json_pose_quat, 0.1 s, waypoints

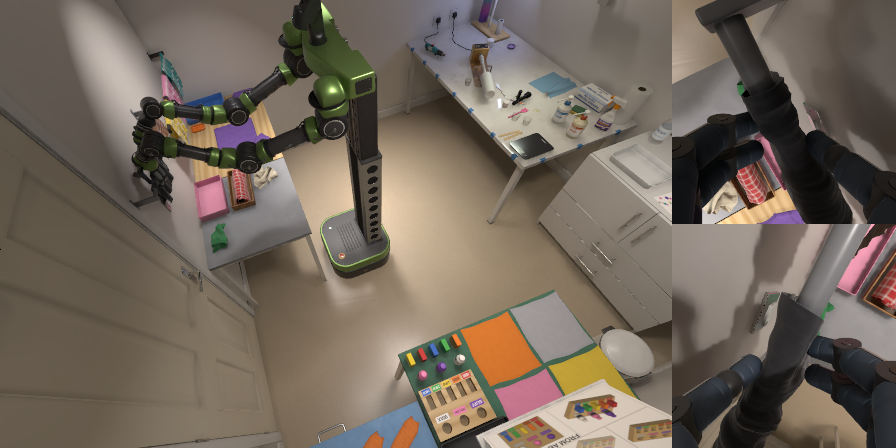R 857 -83 636, 24 0 -97, -84 -50 -21, 30, tips 0 -24 146, 12 23 147, -12 22 147. L 857 74 637, 24 0 -97, 84 -50 21, 29, tips 0 24 146, 12 -23 147, -12 -22 147. Base. Camera 319 1182 1595, -9 -53 -85, -93 34 -11
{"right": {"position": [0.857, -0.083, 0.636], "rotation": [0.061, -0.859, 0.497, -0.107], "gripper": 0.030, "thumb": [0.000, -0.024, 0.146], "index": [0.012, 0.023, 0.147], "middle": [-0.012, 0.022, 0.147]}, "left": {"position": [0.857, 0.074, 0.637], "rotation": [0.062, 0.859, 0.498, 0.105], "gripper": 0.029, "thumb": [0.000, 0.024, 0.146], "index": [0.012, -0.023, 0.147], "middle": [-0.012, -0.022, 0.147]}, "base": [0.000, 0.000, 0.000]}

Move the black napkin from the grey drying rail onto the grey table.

{"right": {"position": [0.856, -0.083, 0.637], "rotation": [0.060, -0.861, 0.493, -0.110], "gripper": 0.013, "thumb": [0.000, -0.019, 0.146], "index": [0.012, 0.018, 0.146], "middle": [-0.012, 0.017, 0.147]}, "left": {"position": [0.856, 0.075, 0.638], "rotation": [0.062, 0.860, 0.496, 0.109], "gripper": 0.014, "thumb": [0.000, 0.022, 0.145], "index": [0.012, -0.016, 0.146], "middle": [-0.012, -0.017, 0.147]}, "base": [-0.001, 0.000, 0.000]}
